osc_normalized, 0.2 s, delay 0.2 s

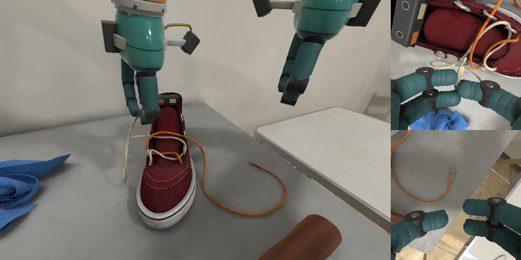R 424 -217 967, 18 -2 -98, 76 -63 15, 14, tips 0 -16 129, 12 15 131, -12 15 130. L 471 14 935, 18 14 -97, -94 -26 -22, 0, tips 0 10 129, 12 -7 131, -12 -2 129. Base. Head -12 30. Camera 197 -19 1059, 85 -18 -50, -21 -98 0

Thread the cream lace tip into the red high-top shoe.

[0.000, 0.000, 0.000, 0.000, 0.000, 0.000, 0.78, 0.000, 0.000, 0.000, 0.000, 0.000, 0.000, 0.000, 0.000, 0.000, 0.006, -0.055, -0.012, -0.028, -0.063, 0.181, 1.00, 0.000, 0.000, 0.000, 0.000, 0.000, 0.000, 0.000, 0.000, 0.000, 0.000, 0.000, 0.000, 0.000, 0.000]
